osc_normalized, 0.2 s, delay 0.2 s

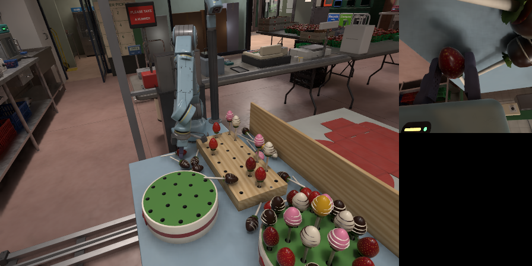R 394 -166 18, -2 -17 -99, 99 -11 0, 33. Base. Camera 1153 -314 556, -83 26 -50, 34 94 -7

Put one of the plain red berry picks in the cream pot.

[0.056, -0.011, 0.137, 0.084, -0.040, -0.057, 0.11, 0.000, 0.000, 0.000]
